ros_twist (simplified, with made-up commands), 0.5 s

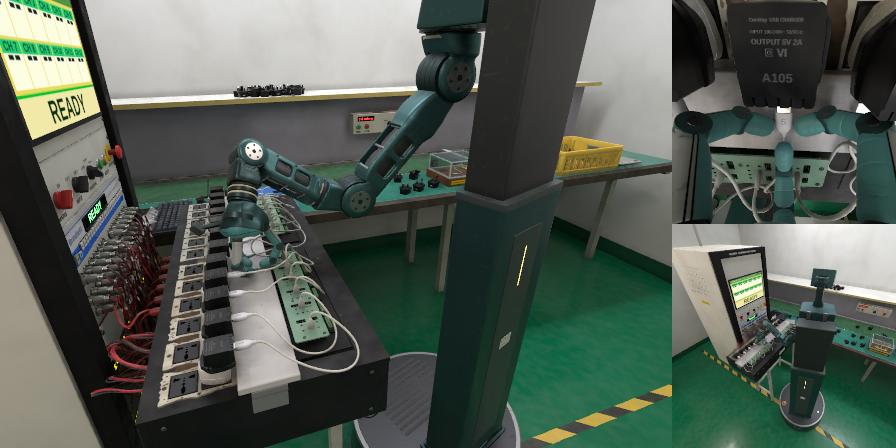R 161 480 133, -8 -5 -100, 66 -75 -2, 23, tips 0 -20 137, 17 10 136, -17 10 136. Base. Camera -482 729 540, 74 -54 -41, -60 -80 -2

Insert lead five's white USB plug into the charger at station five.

twist: {linear: {x: 0.000, y: 0.000, z: 0.000}, angular: {x: 0.00, y: 0.00, z: 0.00}}
gripper: {position: 0.016}
thumb: {thumb_x: 0.000, thumb_y: 0.005, thumb_z: -0.003}
index: {index_x: -0.006, index_y: -0.002, index_z: -0.003}
middle: {middle_x: 0.005, middle_y: -0.004, middle_z: -0.003}
cmd_vel: {linear: {x: 0.000, y: 0.000}, angular: {z: 0.000}}
